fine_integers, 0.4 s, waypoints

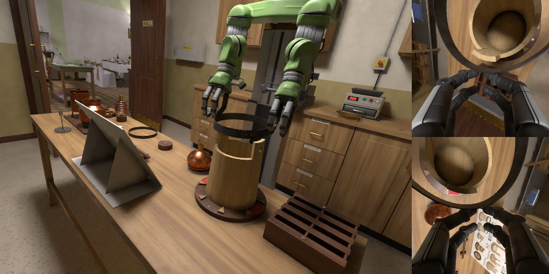R 591 105 301, 40 6 -92, 90 18 40, 9, tips 18 -13 146, 18 12 146, -18 13 146, -18 -13 146. L 546 335 301, 40 8 -91, -90 -17 -40, 7, tips 17 13 146, 18 -10 145, -18 -12 146, -18 12 146. Base. Camera 1157 572 484, -71 -61 -35, -67 73 11
59131,10535,30132,17983,21916,4446,950,1773,-1312,14619,1842,1238,14595,-1842,1332,14600,-1842,-1340,14615,54645,33532,30110,-21526,17779,-3667,727,1738,1283,14584,1842,-1044,14521,-1842,-1189,14576,-1842,1196,14576,0,0,0

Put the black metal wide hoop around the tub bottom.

58942,11311,28362,17952,21992,4736,1067,1879,-1351,14628,1842,1368,14561,-1842,1278,14609,-1842,-1351,14611,54571,33635,27849,-21750,17908,-4294,1040,1838,1332,14578,1842,-1353,14628,-1842,-1289,14576,-1842,1246,14592,1,-1,-1
